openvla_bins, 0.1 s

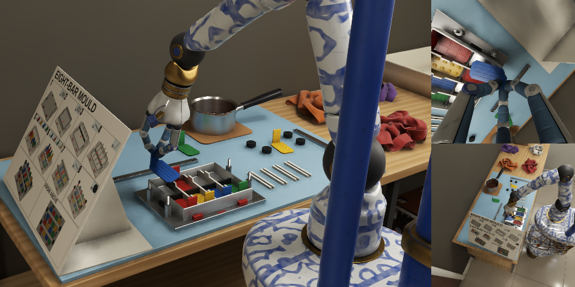R -131 16 1349, -29 82 48, -60 -55 58, 0, tips 0 -9 145, 4 4 144, -8 5 144. Base. Camera 701, 4 -91 -41

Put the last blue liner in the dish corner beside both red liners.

128 129 129 128 132 128 44 128 128 128 128 128 128 128 128 128 128 128 128
